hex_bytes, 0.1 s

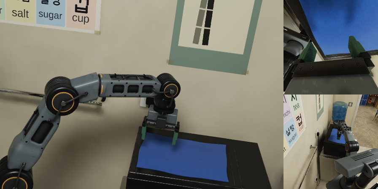R 135 690 1264, -2 100 0, 99 2 -14, 94. Camera 1874, 4 39 92, 99 -11 0

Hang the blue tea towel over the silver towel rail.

805803815800800800000
